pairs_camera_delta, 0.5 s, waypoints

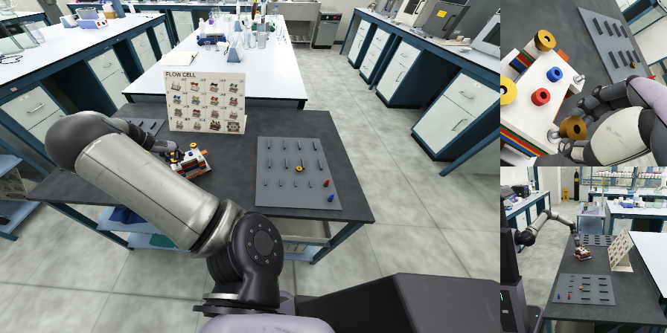R -292 -25 665, 0 66 75, 93 -28 24, 19, tips 12 24 104, 20 56 105, 5 56 105, -9 36 47. Base. Head -86 49. Camera 605, 0 -66 -75

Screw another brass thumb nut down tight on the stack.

position x=+0 y=+6 z=+8 grip=-15 thumb thumb_x=+2 thumb_y=+13 thumb_z=-4 index index_x=-1 index_y=-6 index_z=-2 middle middle_x=+1 middle_y=-8 middle_z=-3 ring ring_x=+0 ring_y=+0 ring_z=+1 | base forward=+0 left=+0 turn_left=+0.0 | head pan=+0.1 tilt=+0.0
